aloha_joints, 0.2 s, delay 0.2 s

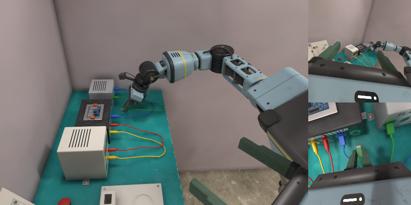R joints 85 91 -62 95 -97 54 14, 502 -605 835, 46 -6 -88, -13 -99 0, 16. L joints 120 43 -51 136 61 -48 -132, 418 10 1207, 48 -87 -7, -88 -48 -1, 110. Torso joints 333. Base. Camera 573 180 1469, -20 -77 -61, -98 21 5
[2.093, 0.751, -0.890, 2.382, 1.072, -0.833, -2.295, 1.00, 1.488, 1.591, -1.075, 1.663, -1.688, 0.950, 0.252, 0.14, 0.333, 0.000, 0.000, 0.000]

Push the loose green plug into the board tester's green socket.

[2.093, 0.751, -0.891, 2.381, 1.072, -0.832, -2.296, 1.00, 1.502, 1.522, -1.051, 1.587, -1.703, 0.989, 0.223, 0.00, 0.333, 0.000, 0.000, 0.001]
